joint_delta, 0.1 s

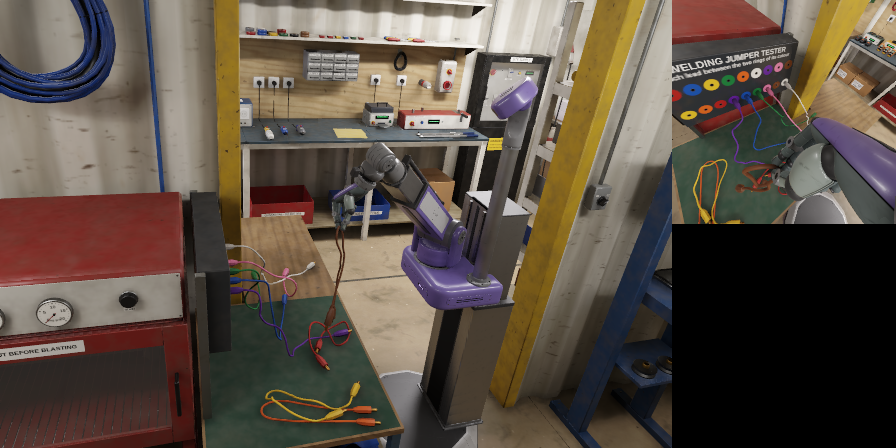R joints -33 130 110 -22 -111 89, 529 249 495, 15 43 -89, 50 -81 -31, 0, tips 16 40 122, 25 53 121, 7 52 124, -8 29 64, -17 31 57. Torso joints 703. Base. Camera 954 1485 1157, -28 -85 -45, -96 28 8

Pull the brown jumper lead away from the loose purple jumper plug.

R500500500501500501500t503528485i496486494m497484491r500500499l500500501 B500500500
